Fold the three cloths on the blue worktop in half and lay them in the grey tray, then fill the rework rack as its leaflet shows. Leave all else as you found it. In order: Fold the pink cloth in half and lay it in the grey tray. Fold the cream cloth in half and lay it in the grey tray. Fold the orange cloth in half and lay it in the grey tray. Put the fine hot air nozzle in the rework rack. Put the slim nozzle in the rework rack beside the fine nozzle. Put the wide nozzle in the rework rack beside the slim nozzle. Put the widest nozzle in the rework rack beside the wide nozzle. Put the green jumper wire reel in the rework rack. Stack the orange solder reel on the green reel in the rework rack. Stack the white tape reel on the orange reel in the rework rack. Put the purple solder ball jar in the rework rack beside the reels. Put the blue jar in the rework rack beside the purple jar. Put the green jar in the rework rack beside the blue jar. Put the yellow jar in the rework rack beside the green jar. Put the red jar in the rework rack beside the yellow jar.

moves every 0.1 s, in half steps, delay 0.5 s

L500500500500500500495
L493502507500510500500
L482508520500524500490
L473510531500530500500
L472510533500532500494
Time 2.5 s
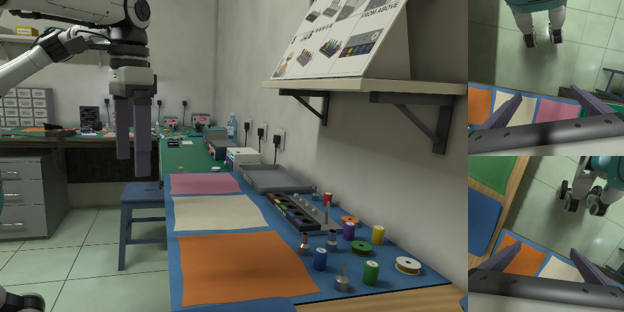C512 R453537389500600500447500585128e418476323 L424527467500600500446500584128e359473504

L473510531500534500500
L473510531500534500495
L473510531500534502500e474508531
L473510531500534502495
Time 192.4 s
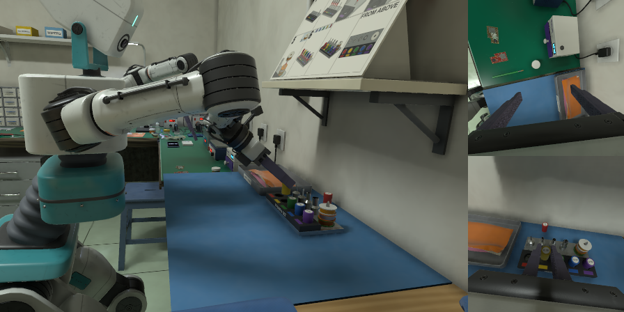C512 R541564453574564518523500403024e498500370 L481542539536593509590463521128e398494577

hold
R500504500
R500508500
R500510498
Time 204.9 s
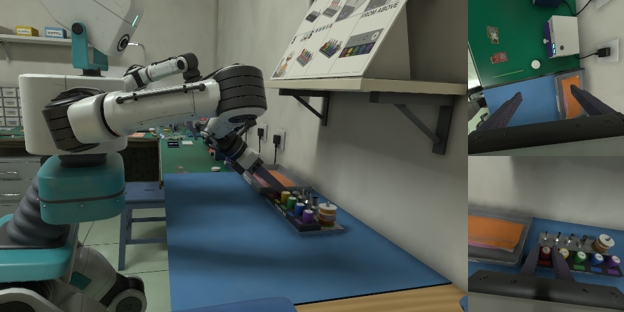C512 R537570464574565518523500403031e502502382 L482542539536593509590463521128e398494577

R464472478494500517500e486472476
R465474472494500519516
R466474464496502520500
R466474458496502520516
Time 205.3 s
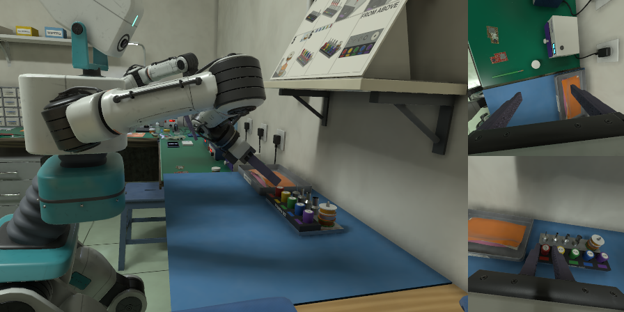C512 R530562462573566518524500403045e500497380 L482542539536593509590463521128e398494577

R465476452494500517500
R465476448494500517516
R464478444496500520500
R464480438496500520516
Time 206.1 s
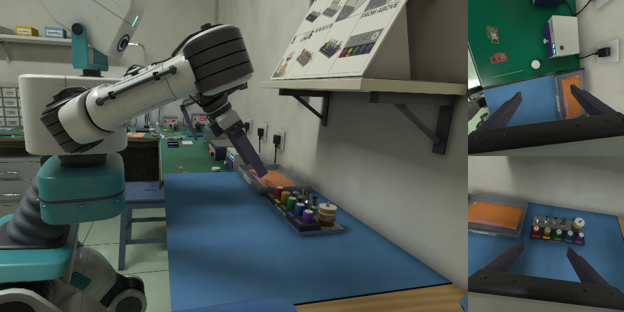C512 R514550445552585513524500403112e492491362 L482542539536593508590463521128e398494577

hold
hold
hold
hold
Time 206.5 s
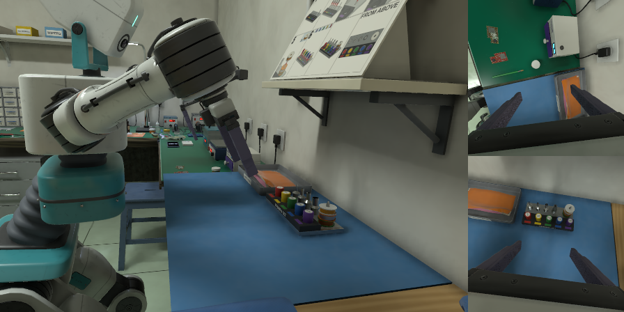C512 R507546432541590511524501403128e486492350 L481542538536593509590463521128e398494577

R500500500
hold
hold
hold
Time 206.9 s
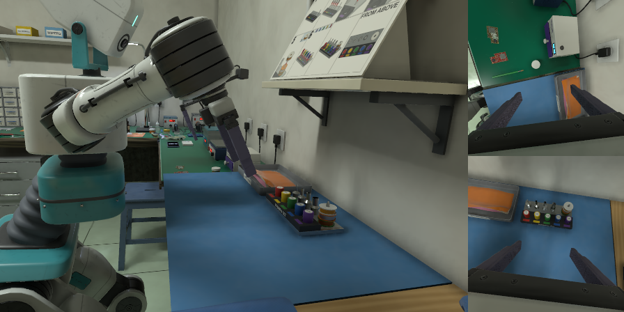C512 R507547432541591510523500403128e486492351 L481542539536593509590463521128e398494577

hold
hold
hold
hold
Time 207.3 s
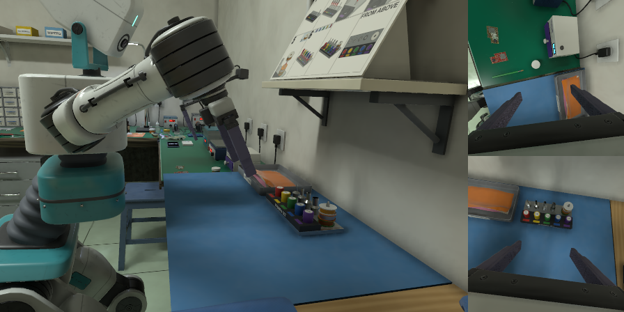C512 R507547432541591510523500403128e486491351 L481542539536593509590463521128e398494577

hold
hold
hold
hold
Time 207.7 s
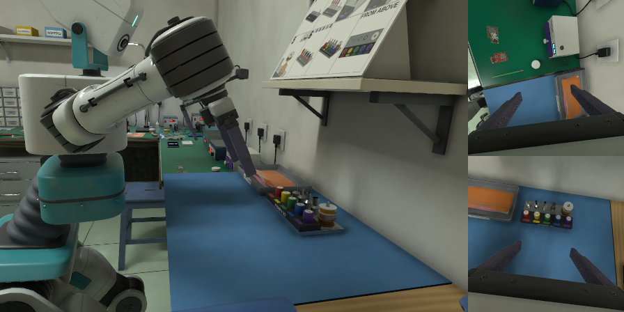C512 R507547432541591510523500403128e486491351 L481542539536593509590463521128e398494577

done
